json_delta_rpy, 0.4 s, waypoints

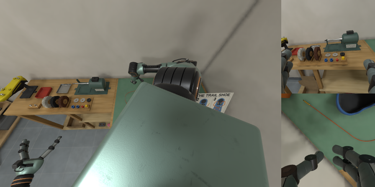R 385 -549 994, 16 -36 -92, 18 93 -33, 15, tips 0 -16 146, 12 16 147, -12 16 147. L 588 135 1075, 62 -76 -19, -78 -59 -20, 126, tips 0 75 145, 12 -74 147, -12 -74 147. Base. Head -62 57. Camera 85 -61 1649, 25 -48 -84, -89 -46 0

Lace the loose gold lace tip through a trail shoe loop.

{"right": {"position": {"x": -95.1, "y": -112.1, "z": -77.6}, "rotation": {"roll": 21.4, "pitch": 16.8, "yaw": 4.2}, "thumb": {"thumb_x": 0.0, "thumb_y": -0.6, "thumb_z": 0.1}, "index": {"index_x": 0.0, "index_y": -0.1, "index_z": 0.0}, "middle": {"middle_x": 0.0, "middle_y": 0.1, "middle_z": 0.0}}, "left": {"position": {"x": 0.2, "y": -1.7, "z": 0.1}, "rotation": {"roll": 0.0, "pitch": -0.1, "yaw": 0.0}}, "base": {"forward": 0.1, "left": 0.3, "turn_left": 0.0}, "head": {"pan": 0.1, "tilt": 0.0}}
